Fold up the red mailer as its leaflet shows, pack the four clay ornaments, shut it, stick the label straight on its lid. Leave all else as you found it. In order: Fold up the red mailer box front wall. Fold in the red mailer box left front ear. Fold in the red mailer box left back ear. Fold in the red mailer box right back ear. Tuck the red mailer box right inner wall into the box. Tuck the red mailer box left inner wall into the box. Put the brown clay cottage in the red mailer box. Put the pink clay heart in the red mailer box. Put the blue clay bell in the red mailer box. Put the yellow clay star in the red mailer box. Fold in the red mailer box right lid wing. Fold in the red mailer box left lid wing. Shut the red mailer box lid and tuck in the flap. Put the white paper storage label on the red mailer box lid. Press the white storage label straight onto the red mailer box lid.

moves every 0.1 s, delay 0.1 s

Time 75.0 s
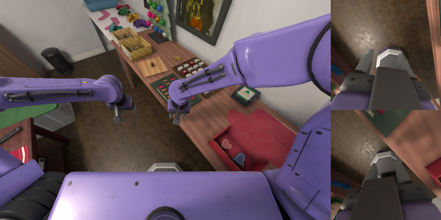C558 R518627321500600507600500499049e550508271 L455624326500598518600500500066e389540280 E500558

B500500568
B500500563
L501499500 B500500558
B500500552
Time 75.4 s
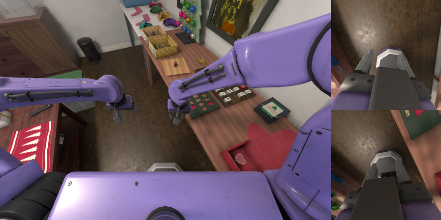C558 R518627321500600507600500499049e550508271 L455624326500598518600500500066e388540280 E500558

B500500545
R501500500 L501500501 B500500539
B500500532
B500500524
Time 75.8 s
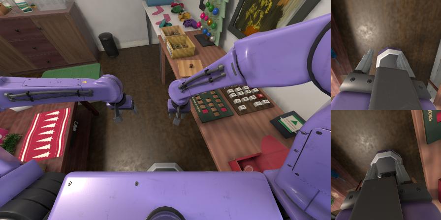C558 R518627321500600507600500499049e549508271 L456624326500598518600500500066e388540279 E500558

L501500500 B500500516
R501500499 B500500509
B503500503
R501500500 L501500500 B510500500
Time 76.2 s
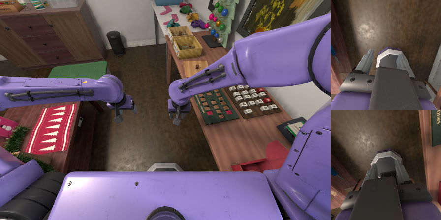C558 R518627321500600507600500499049e549508272 L456624327500598518600500500066e387540278 E500558

B522500499
B533500499
B544500500
B552500500
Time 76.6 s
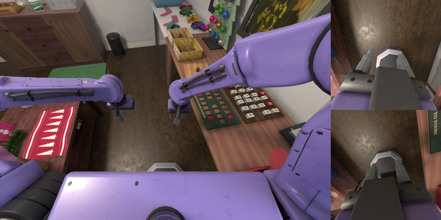C558 R518627321500600507600500499049e549508270 L456623327500598518600500500066e387540276 E500558

B559500501
B563500501
B566500501
L500500501 B567500501
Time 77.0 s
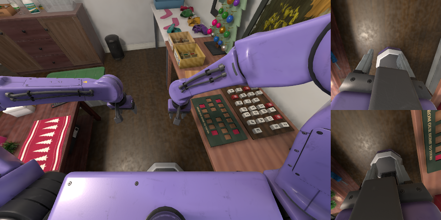C558 R518627321500600507600500499049e549508269 L456624327500598518600500500066e387540274 E500558

B566500501
B562500501
B556500500
B549500500
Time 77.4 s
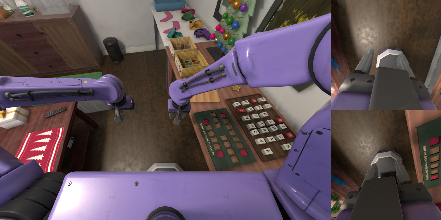C558 R518628320500600507600500499049e549508268 L456624326500598517600500500066e387540274 E500558

B540500500
B529500500
B518500500
hold
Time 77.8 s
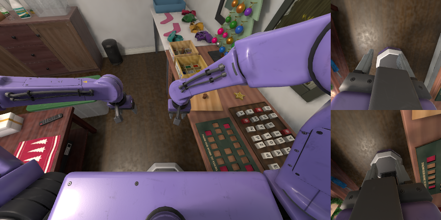C558 R518628320500600506600500499049e549508270 L456624326500599517600500500066e388540276 E500558

hold
R504499500500500500536 B500500500
R522502510501503500500
R544505523501505500500
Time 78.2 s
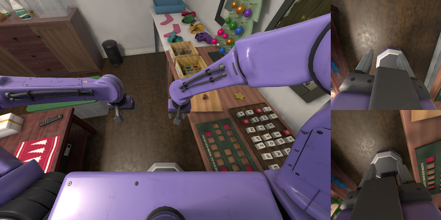C558 R519627321500600507600500499073e549509273 L456623327500598518600500500066e388540278 E500558

R562507530501507500500
R570506532501508500500
R573506532501508499500
R573507533501509499500
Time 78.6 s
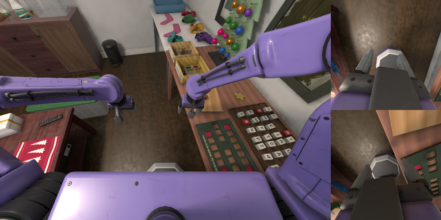C558 R537629330500600508600501491085e557509276 L456624327500598518600500500066e387540278 E500558

R573507534502509499500
R574507535502509499500
R574507535502508499500
R574507534502508499500
